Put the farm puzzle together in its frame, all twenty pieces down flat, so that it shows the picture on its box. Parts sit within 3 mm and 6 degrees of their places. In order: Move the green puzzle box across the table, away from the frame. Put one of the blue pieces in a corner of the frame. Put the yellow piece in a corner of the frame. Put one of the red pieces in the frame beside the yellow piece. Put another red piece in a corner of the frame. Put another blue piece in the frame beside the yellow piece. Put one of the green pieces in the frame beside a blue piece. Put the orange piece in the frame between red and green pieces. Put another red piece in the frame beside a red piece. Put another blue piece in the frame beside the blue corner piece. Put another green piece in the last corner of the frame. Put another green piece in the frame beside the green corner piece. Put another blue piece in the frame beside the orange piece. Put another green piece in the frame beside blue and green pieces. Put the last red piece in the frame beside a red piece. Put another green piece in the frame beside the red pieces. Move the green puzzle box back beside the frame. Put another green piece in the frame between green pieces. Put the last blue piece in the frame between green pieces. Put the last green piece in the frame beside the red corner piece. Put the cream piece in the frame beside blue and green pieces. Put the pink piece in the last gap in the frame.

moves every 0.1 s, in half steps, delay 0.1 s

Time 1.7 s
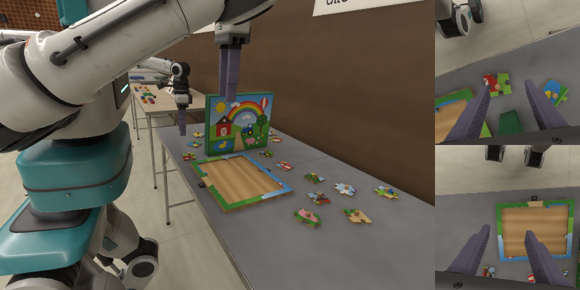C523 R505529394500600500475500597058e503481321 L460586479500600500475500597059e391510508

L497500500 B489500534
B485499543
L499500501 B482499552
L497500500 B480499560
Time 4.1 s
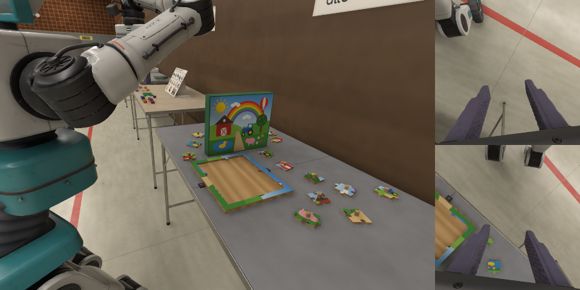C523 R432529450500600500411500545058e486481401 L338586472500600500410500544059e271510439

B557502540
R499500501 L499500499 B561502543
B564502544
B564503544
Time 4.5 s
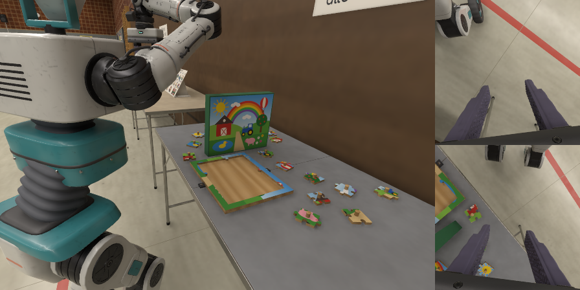C523 R431529480500600500405500533058e490481439 L335586490500600500405500532059e273511448

B563503544
B560502541
B554502538
B547502533
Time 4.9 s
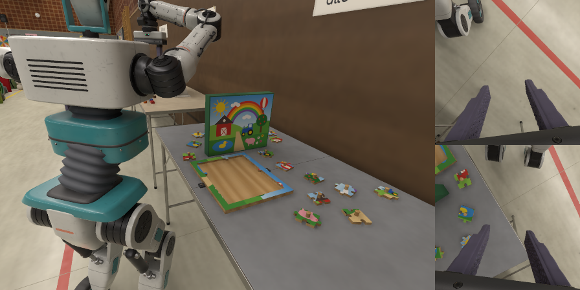C523 R425529510500600499402500520058e490481477 L329586507500600500402500520059e273511458

B539501527
B530500521
B519500514
L501498499 B508500506
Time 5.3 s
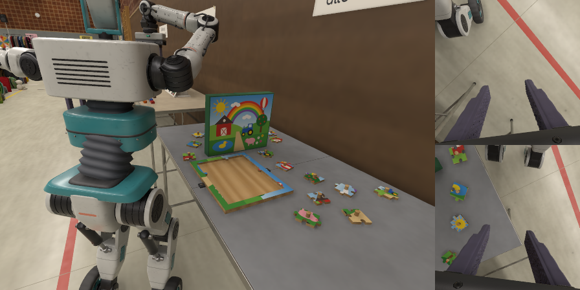C523 R421529525500600499401500513058e487481496 L325587516500600500401500513059e272511462

R502498496 B502500497
B501500488
L501500501 B502500478
B503500469
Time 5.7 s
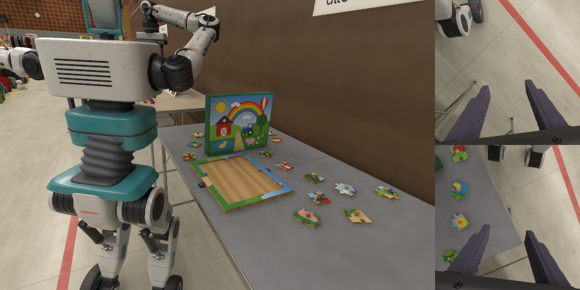C523 R425529525500600500401500517058e490481494 L328586519500600500401500517059e274511468

L501500501 B504500461
B505500453
B506500445
B507500438
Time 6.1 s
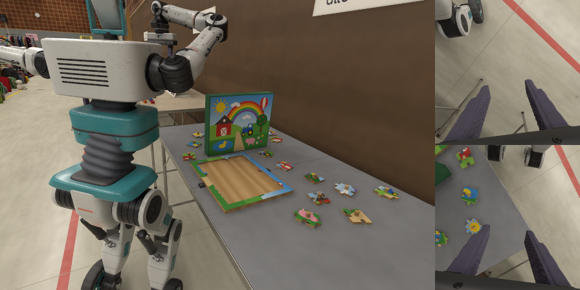C523 R439529523500600500405500531058e499481483 L343586532500600500405500531059e282510489

R503500500 L501500501 B507499433
B507499429
B507499425
B507500423
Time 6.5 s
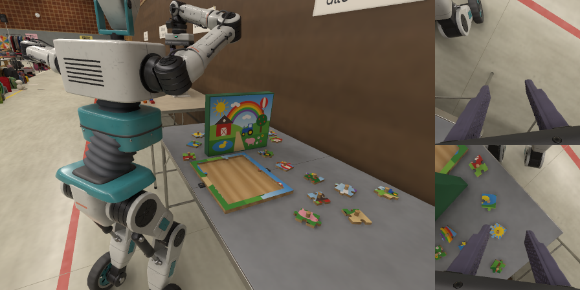C523 R461529517500600500414500551058e511481464 L368586546500600500414500551059e299509518

B508500422
B508500422
B507499424
B507499426
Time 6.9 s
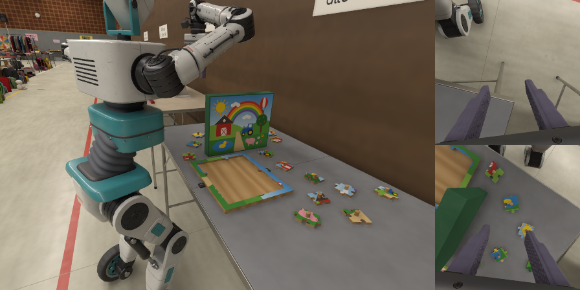C523 R481529504500600500429500570058e517481441 L399586555500600500429500570059e325509545

R499500499 B507499430
B507500435
B506500440
B505500447
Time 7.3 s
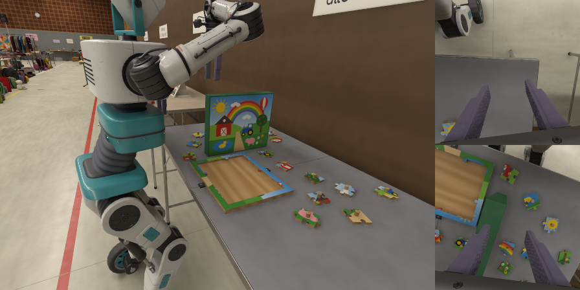C523 R496529490500600500445500583058e519481421 L426586557500600500445500583059e352509562

B504500455
L500500500 B503500463
R499500501 B503500472
L500500500 B502500481
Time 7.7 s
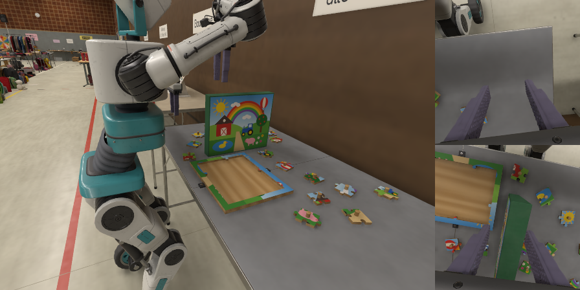C523 R503529480500600500455500589058e517481409 L442586555500600500455500589059e369510569

B501500491
R499500501 L499500501
hold
hold
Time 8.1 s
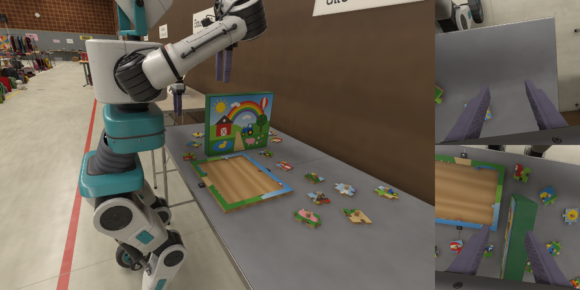C523 R504529479500600500457500590058e517481408 L443586555500600500456500590059e370511569

hold
R503500503500500500530
R517502515
R535506530
R560510554500498500500
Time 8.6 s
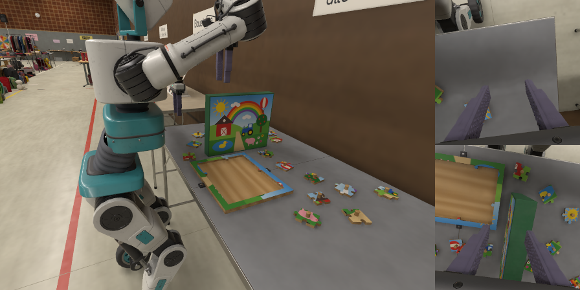C523 R507529482500600500457500590079e516482411 L443586555500600500456500590059e370511569

R579514571
R575520567
R561520552
R542514535
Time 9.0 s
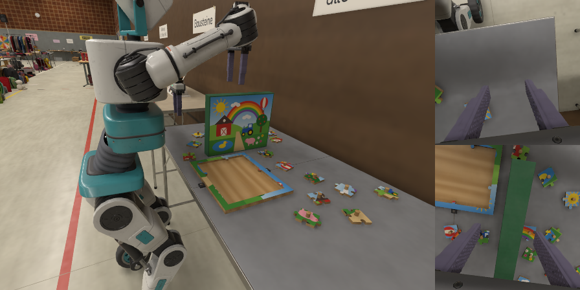C523 R522533496499600499456500590088e512487426 L444586555500600500456500590059e370511569

R525510523
R513506510
hold
hold
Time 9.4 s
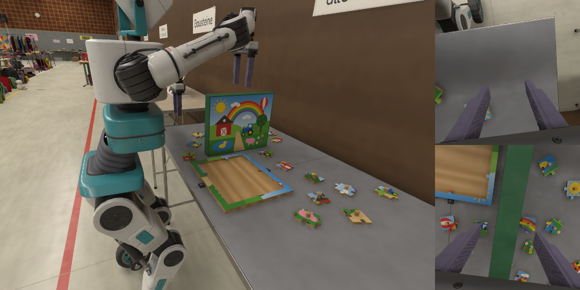C523 R527535500500600499456500590088e510488429 L444586555500600500456500590059e370511569

hold
R501516501
R501534501
R500552500500502500500
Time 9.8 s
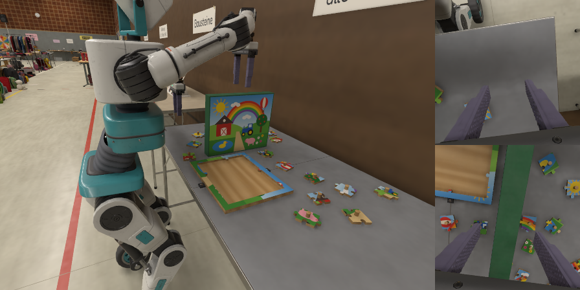C523 R527537500500600500456500590088e512489429 L443586555500600500456500590059e370511569

R500562500
R501562499
R500558500
R500544500
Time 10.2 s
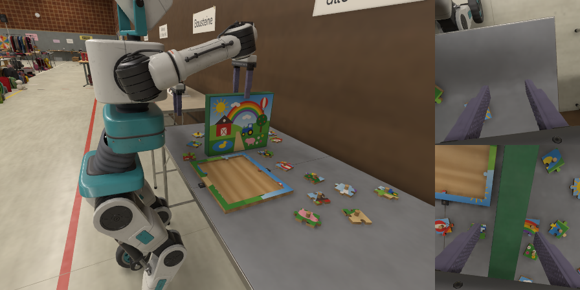C523 R527550500500600500456500590088e516496426 L444586555500600500456500590059e370511569

R500528500
R499514499
hold
hold
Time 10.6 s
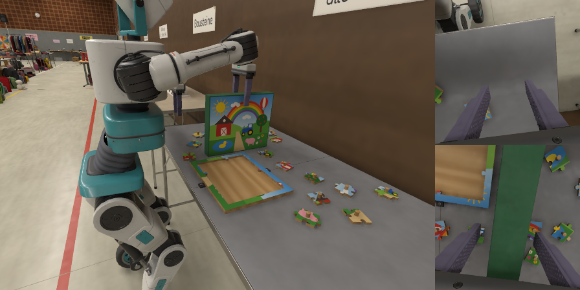C523 R527556499500600500456500590088e517498426 L444586555500600500456500590059e370511569

R500500500500500500460
R501500501500500500460
R500500500500500500460
R499500501
R499500501500500500472
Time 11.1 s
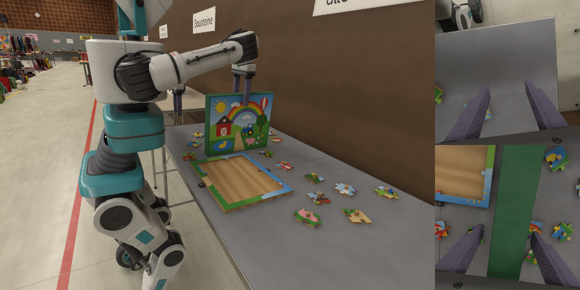C523 R527556499500600500456500590057e517498426 L444586555500600500456500590059e370511569

R500500500
hold
hold
hold
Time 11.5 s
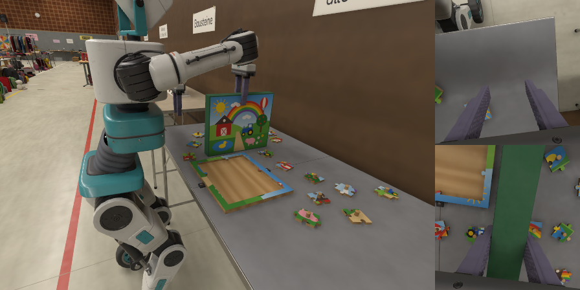C523 R527556500500600500457500590045e517498426 L444586555500600500456500590059e370511569

hold
R500488500
R500476500
R500462500
R500452497
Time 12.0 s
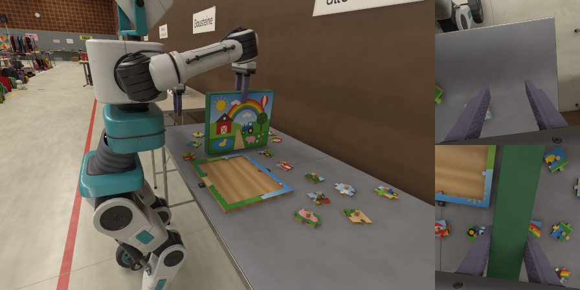C523 R527551499500600500456500590045e516496426 L444586555500600500456500590059e370511569

R503452489501502499500
R509458475501504499500
R514472454500506500500e515480455
R517484437500508500500e523484434
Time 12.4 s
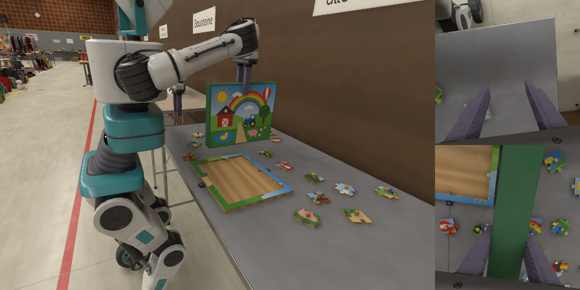C523 R529543494501600500459500591045e517491421 L444586555500600500456500590059e370511569

R523492420500512500500e529494420
R526496409499514501500e527500413
R528498404500512503500e523502411
R528500404499512501500e516504410
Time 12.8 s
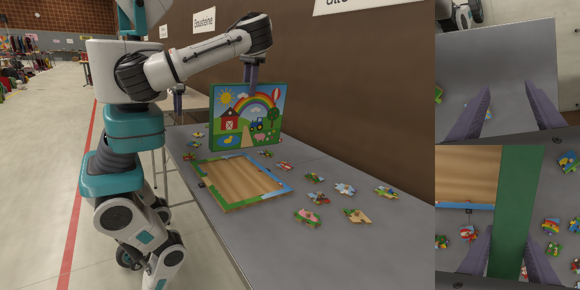C523 R534542474501600501468499595045e523490401 L444586555500600500456500590059e370511569

R526500406499514501500e509504414
R526498406499514501500
R526498406499514501500
R526498406500514500500
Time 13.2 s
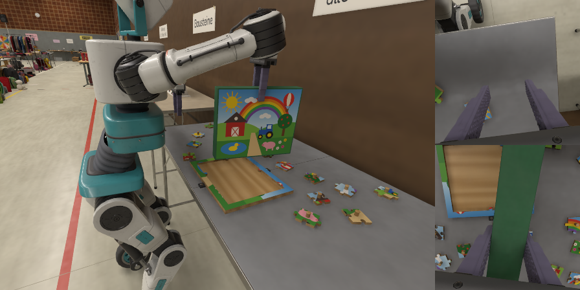C523 R540542453500600501478499598045e524492381 L444586555500600500456500590059e370511569

R528498404499512499500
R528498404497512500500
R528498407499514501500
R528498407500514500500e477510430
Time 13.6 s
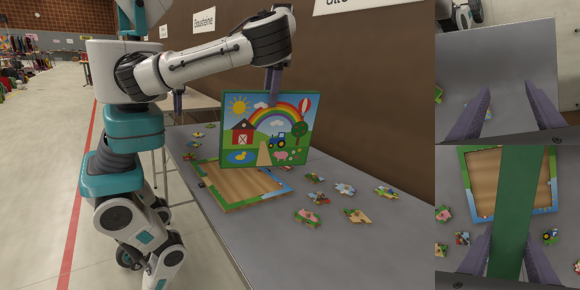C523 R547542432500600500488500599045e521496364 L444586555500600500456500590059e370511569

R526498406500512500500e475510433
R526498406500514500500e474514439
R526500406500514500500e474516444
R526500406497512500500e473518448
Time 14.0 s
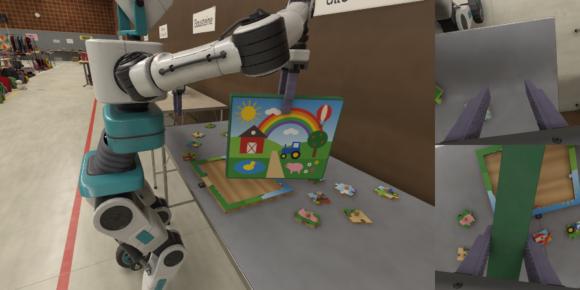C523 R553542411500600501498499600045e515499349 L444586555500600500456500590059e370511569

R528498404497514500500e474516456
R529498406500514500500e474516458
R526498406500514500500e471512461
R526498406499514499500e474510467
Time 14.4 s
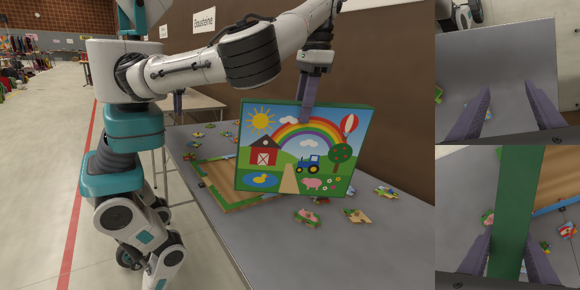C523 R559542389500600501509499600045e509502340 L444586555500600500456500590059e370511569

R528498407499512499500e479514473
R528498407500512500500
R526500406500514500500
R528500404499514499500
